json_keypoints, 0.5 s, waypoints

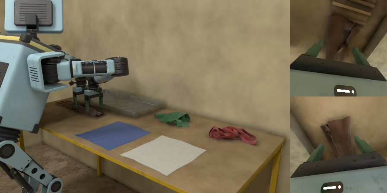R 404 -139 847, 0 -1 -100, -100 1 0, 98. L 401 -21 849, 1 -1 -100, 100 0 1, 93. Base. Camera -660 -1459 1366, 74 62 -26, 65 -76 1
{"right": {"points": [403.4, -138.0, 966.6, 462.8, -139.2, 846.8, 344.4, -138.5, 846.5]}, "left": {"points": [400.5, -19.9, 968.5, 457.9, -20.7, 848.9, 344.5, -20.4, 848.2]}, "base": [0.0, 0.0, 0.000]}

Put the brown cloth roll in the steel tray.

{"right": {"points": [404.2, -138.1, 934.0, 463.8, -138.9, 814.2, 345.5, -138.4, 813.8]}, "left": {"points": [400.8, -20.0, 934.7, 456.9, -21.0, 815.1, 346.6, -20.7, 814.3]}}
